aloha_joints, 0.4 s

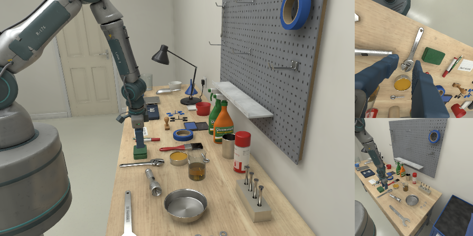R joints 20 43 123 57 14 -32, 483 -109 145, 16 16 -97, 66 72 22, 36. Torso joints 448. Camera -217 -880 644, 73 58 -37, 61 -79 -3
[0.343, 0.757, 2.145, 0.995, 0.242, -0.567, 0.41, 0.448]

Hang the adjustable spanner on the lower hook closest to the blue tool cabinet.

[0.269, 0.971, 2.019, 1.323, 0.183, -0.761, 0.40, 0.448]
